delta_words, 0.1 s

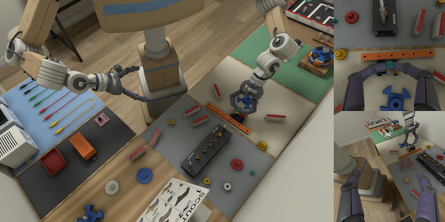R -144 626 506, 75 55 36, 33 16 -93, 126, tips 0 -74 146, 0 74 147. L 245 810 477, -35 87 -35, -71 0 71, 10, tips 0 15 130, 0 -12 130. Base. Camera 865, -7 85 52, 100 8 0

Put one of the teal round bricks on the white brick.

R right 0 tipaway 0 L right 1 away 1 close 10t500497499i500505498 B500500500
